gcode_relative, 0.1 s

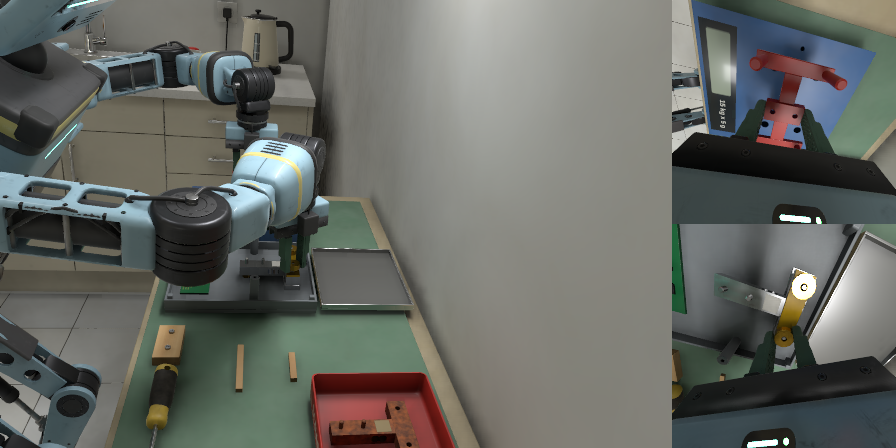R 559 -31 871, 0 1 -100, 85 52 1, 24. L 482 271 916, 1 0 -100, 100 -1 1, 50. Base. Camera 465 -927 1393, 16 89 -43, 99 -14 9

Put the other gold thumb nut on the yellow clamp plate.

T1 G91 G1 X0.0 Y0.0 Z0.0 A-0.1 B0.0 C-13.1 S0.3
T2 G91 G1 X0.0 Y0.0 Z0.0 A0.0 B0.0 C0.0 S39.7
